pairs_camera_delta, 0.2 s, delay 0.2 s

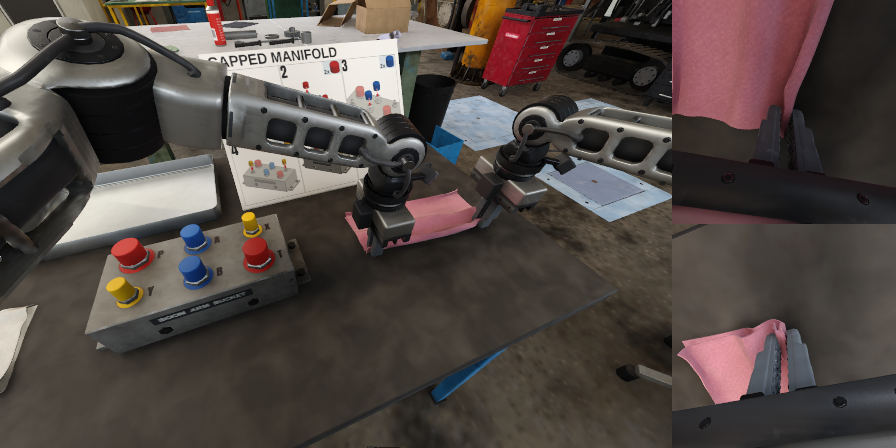R 299 -11 533, -2 66 75, 30 72 -63, 8. L 72 41 481, -1 66 75, 30 71 -63, 9. Base. Head 0 45. Camera 382, 0 -71 -70

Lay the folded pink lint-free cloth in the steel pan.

R: position x=-3 y=-43 z=-26 rotation rx=+1.8 ry=-0.6 rz=+0.5 grip=-4 | L: position x=-6 y=-44 z=-26 rotation rx=+1.8 ry=-0.6 rz=+0.6 grip=-4
